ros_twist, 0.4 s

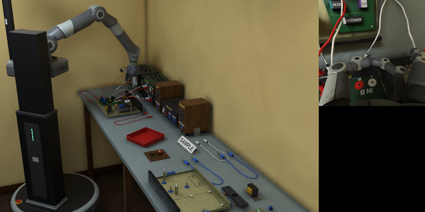R 616 -324 902, 14 10 -99, 78 60 17, 0, tips 0 -13 157, 30 109 168, 0 8 160, -30 110 168. Base. Camera -2004 -1589 1860, 87 35 -36, 37 -93 0

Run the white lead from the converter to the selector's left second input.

twist: {linear: {x: -0.005, y: 0.004, z: -0.072}, angular: {x: -0.19, y: 0.18, z: -0.12}}
gripper: {position: 0.000}
thumb: {thumb_x: 0.000, thumb_y: -0.003, thumb_z: -0.001}
index: {index_x: 0.000, index_y: 0.008, index_z: -0.006}
middle: {middle_x: 0.000, middle_y: 0.005, middle_z: 0.000}
ring: {ring_x: 0.000, ring_y: 0.008, ring_z: -0.005}
cmd_vel: {linear: {x: 0.000, y: 0.000}, angular: {z: 0.000}}
